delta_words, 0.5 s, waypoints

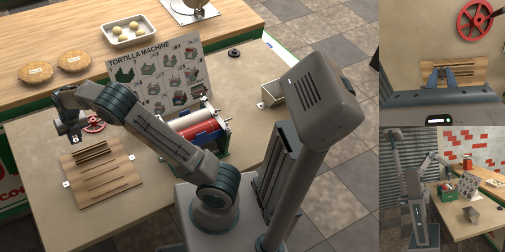R -379 1200 933, -1 100 -1, 87 1 48, 20. Base. Camera 2103, 3 76 65, 100 -4 0

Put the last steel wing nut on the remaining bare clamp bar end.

R right 173 up 75 away 38 tipaway 0 close 20 B500500500
